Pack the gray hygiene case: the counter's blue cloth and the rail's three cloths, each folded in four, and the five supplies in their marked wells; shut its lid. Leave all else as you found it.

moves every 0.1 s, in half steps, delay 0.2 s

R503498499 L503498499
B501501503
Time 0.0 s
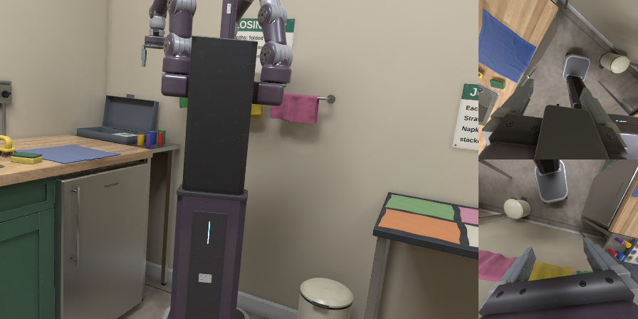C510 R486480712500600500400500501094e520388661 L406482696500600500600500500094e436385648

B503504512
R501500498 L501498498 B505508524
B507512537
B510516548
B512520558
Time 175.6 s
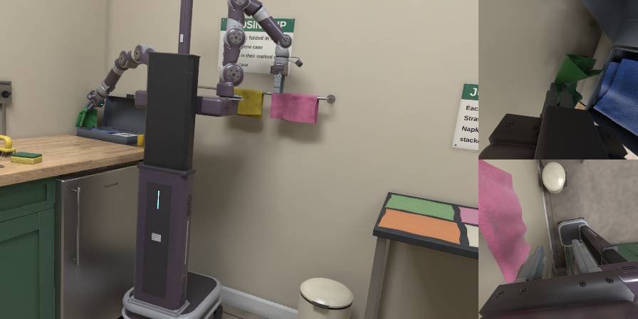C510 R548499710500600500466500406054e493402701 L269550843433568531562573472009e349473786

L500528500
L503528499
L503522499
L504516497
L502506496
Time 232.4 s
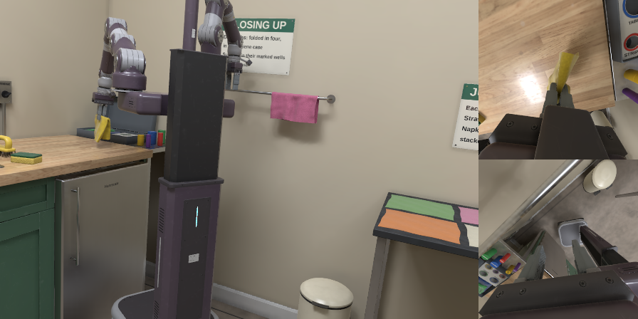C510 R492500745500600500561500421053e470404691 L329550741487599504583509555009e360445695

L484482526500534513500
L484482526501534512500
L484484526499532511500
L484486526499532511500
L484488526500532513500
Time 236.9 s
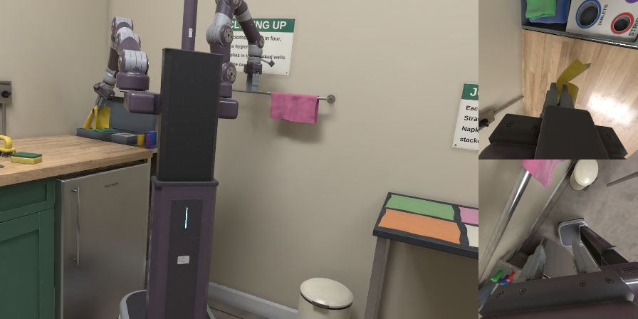C510 R519500728500600500537500407053e482404683 L315540764457588519580547464009e363441709

L489498486 B500500493
L494498490 B500500495
L497498494
L497498494500498500500 B500500499
L497498489 B501500498
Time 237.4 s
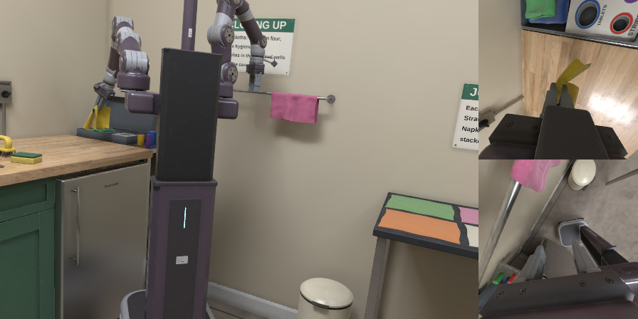C510 R521500726500600500535500406053e483404682 L316540764458588519580547463009e363440710

L495498484500498500500 B501500495
L490498479500498500500 B502500492
L488498476500496500500 B503500491
L486496470502494501500 B504500489
L484498467500494500500 B505500487
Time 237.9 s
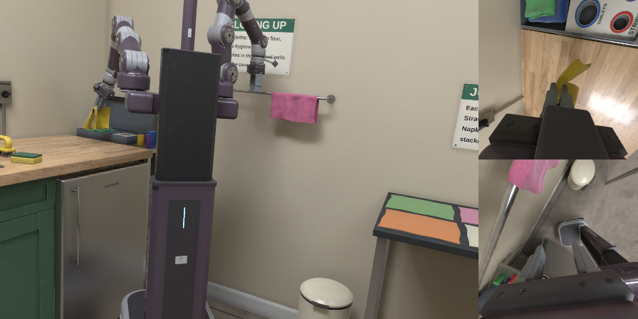C510 R522500726500600500533500406053e484404682 L315540764458588519580547463009e363439711

L482498461500494500500 B505500485
L479498458500494500500 B506500484
L479498453500492500500 B506500482
L477498450500492500500 B506500480
L474498446499492502500 B507499479
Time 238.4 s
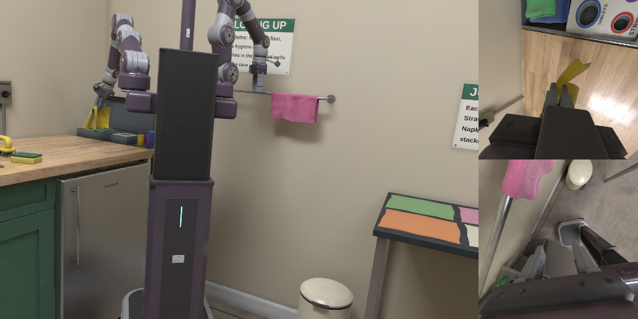C510 R525500724500600500528500404053e484404683 L315540764458588520581547464009e362436714

L473498443499490502500 B508499478
L473498443498490499500 B508500477
L471498442500490500500 B507500477
L470500437500490500500 B508500476
L468498436500490500500 B508500475
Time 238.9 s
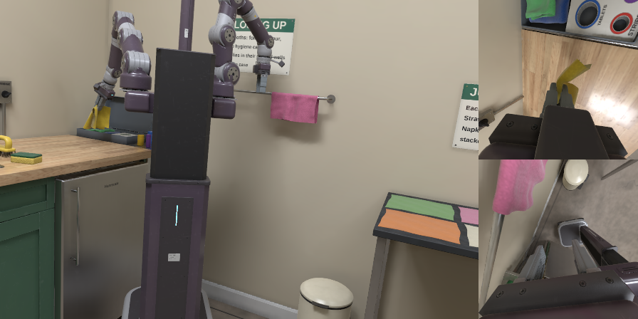C510 R529500721500600500520500402053e486404683 L315540764457588519580547463009e361433718

L471498435498490499500 B509500475
L471498435498488499500 B508500475
L470498437499488502500 B509500475
L469498439499490502500e480492474 B508500475
L471498438500490500500e480490474 B508500476
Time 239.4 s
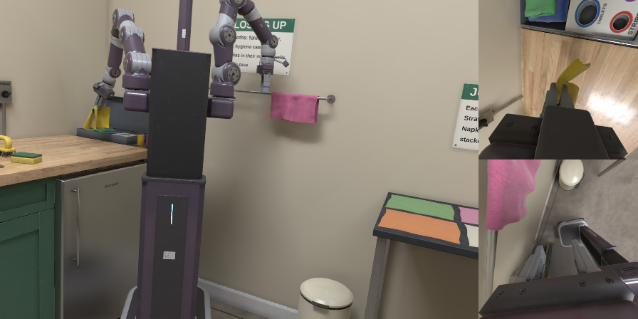C510 R534500717500600500511500401053e487404684 L315540763457588519581547464009e360430722

L472498441500490500500e479490476 B508500476
L472498441500490500500e481492476 B508500477
L473500443500490500500e478494477 B508500478
L476500447500492500500e481496476 B507499479
L477498450499492502500e482496477 B507499480
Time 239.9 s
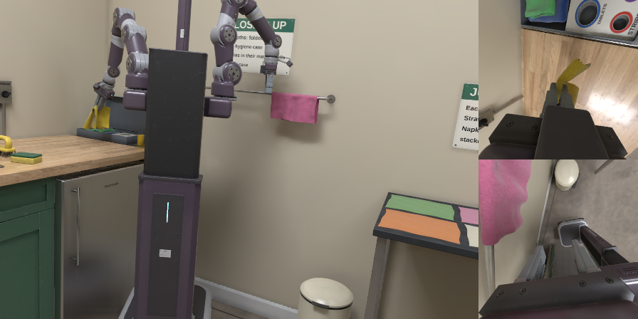C510 R537500713500600500502500400053e488404684 L315540763458588520581547464009e359428727

L479498453499492502500e484498478 B506500481
L480498456500492500500e485498481 B506500483
L480500460500494500500e487496482 B505500485
L482498466500494500500e489496486 B504500487
L488498471e490498488 B504500488
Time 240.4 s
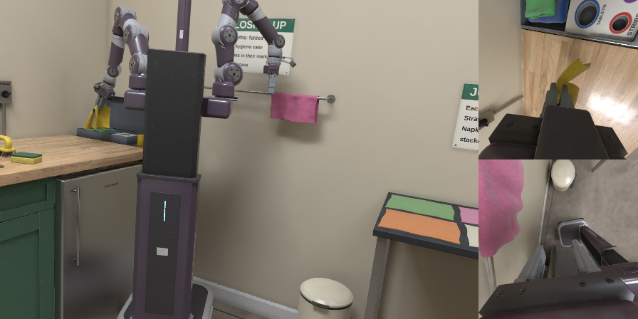C510 R540500710500600500496500400053e489404684 L315540764457588520580547464009e359427730

L491498475500496500500 B503500490
L492498480500496500500 B503500492
L494498486 B502500494
L496498491
L498500495 B500500498
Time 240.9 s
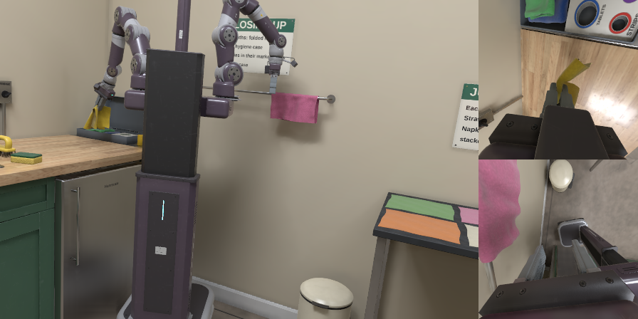C510 R542500708500600500492500400053e490404684 L316540764458588520580547463009e359426732

L498498495500498500500
L499498493 B501500498
L498498490 B502501498
L498498487 B503501497
L495500484500498500500 B504501495
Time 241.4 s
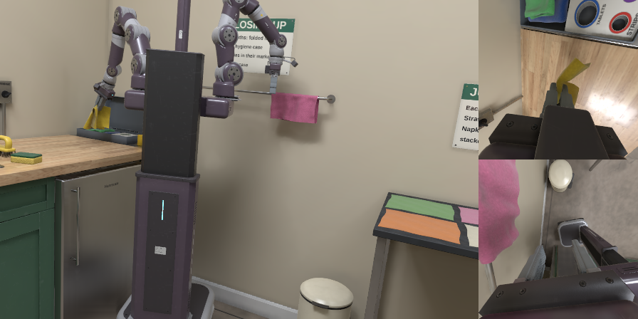C510 R542500707500600500492500400053e490404684 L315540764457588520580547464009e359426732

L493500478500496500500 B505500494
L494498477 B506501493
L494498472499496502500 B506501492
L492498469 B507501491
L490500468500496500500 B508501490
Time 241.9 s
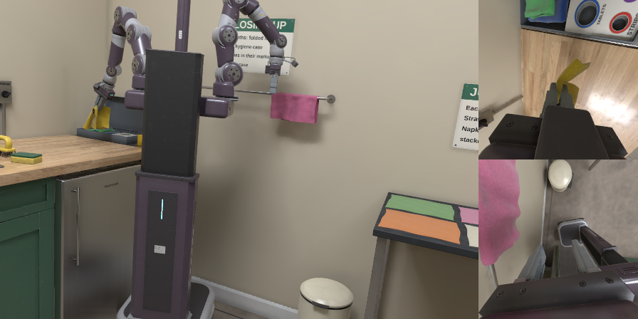C510 R542500708500600500489500401053e490404686 L316540764457588520580547463009e359426733

L491498466500496500500 B508501490
L490498463500494500500 B508502489
L490500459498494499500 B509502489
L488498458500494500500 B510502488
L487500460 B510501488
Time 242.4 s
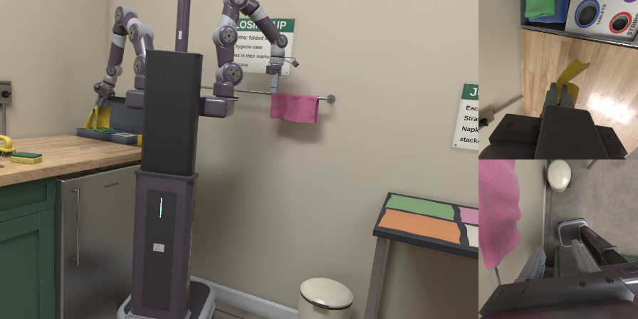C510 R543500708500600500486500401053e490404688 L315540764457588520580547464009e359425736

L487498460500496500500 B510501487
L488498458498494499500 B510501487
L489498456499494502500 B509502487
L488500458499494502500 B509502488
L488500458500494500500 B510502488
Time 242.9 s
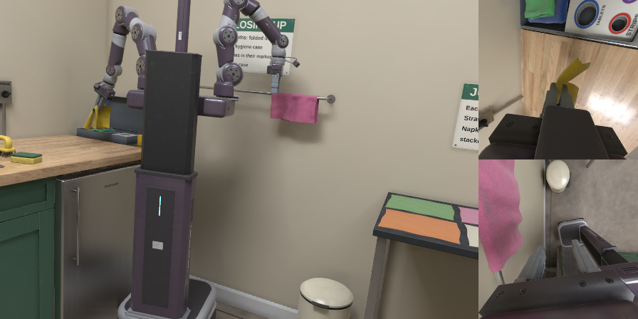C510 R545500709500600500481500402053e490404691 L316540764457588520580547463009e359424738

L487498460 B510501488
Re500498500 L488498462500496500500e508506468 B509501488
Re500496500 L489498465500494500500e522512462 B508501489
Re502496501 L492498464e527516462 B508502490
Re502496501 L493498465500496500500e525514466 B508501490
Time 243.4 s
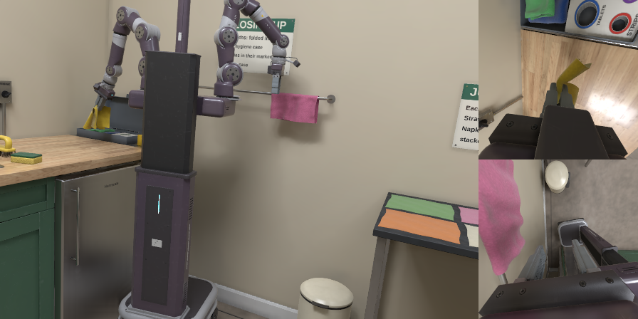C510 R545500710500600500477500403053e491404694 L315540764457588520580547464009e362425738

Re502496501 L492500469e522512471 B507501491
Re500500500 L491500473499496502500e517512475 B506501492
Re500500500 L493498478e517510480 B505501493
Re500500500 L493498478500496500500e514508482 B505501494
Re500500500 L496498482e510508485 B504501495
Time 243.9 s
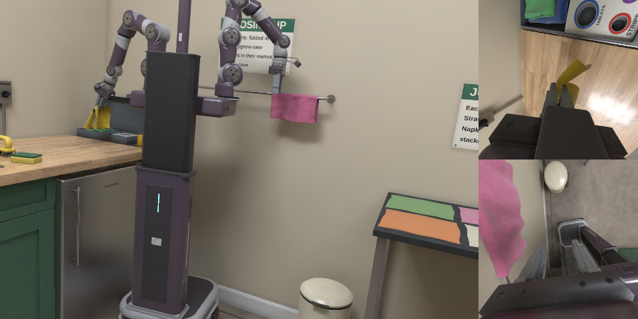C510 R546500710500600500474500403053e491403696 L316540764457588520580547463009e370429737

Re500500500 L496500487e508508489 B503501496
L497500492e505504494 B502500497
L498498495e504500497
Le501500498
L501498498
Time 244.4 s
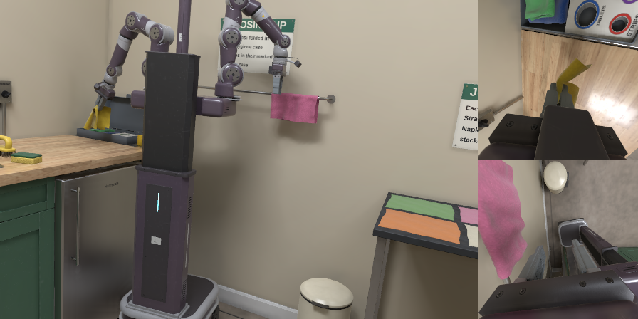C510 R547500710500600500473500404053e491403697 L316540764457588520580547463009e372430736

hold
hold
hold
L496498516
L491496531503500504500
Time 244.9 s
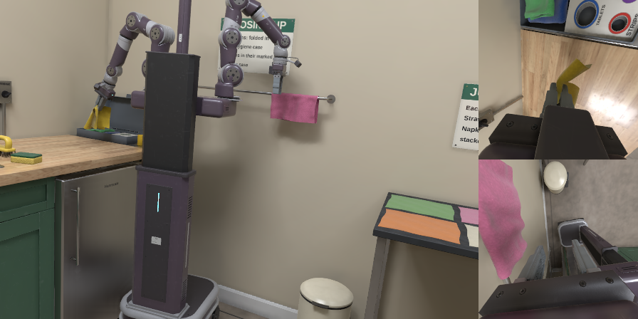C510 R547500710500600500473500404053e491404697 L316540764457588520580547463009e373430736

Re499500502 L482494552503500506500e482500531
L475492566503500508500e483506536
Re502500501 L474492572503500508500e478504543
L471492573504500509500e480506544
Re502498501 L471492573506500510500e480510544
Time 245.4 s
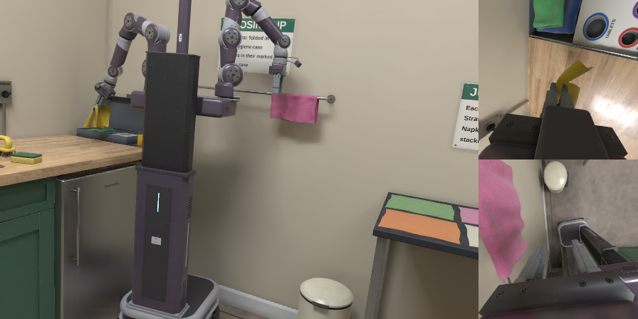C510 R547500710500600500473500404053e491403697 L311539777453586521578551464009e367430745

L469492572506500510500
L470494570505500507500
L468494569505502507500
L467494568504502509500
L467494568504500509500
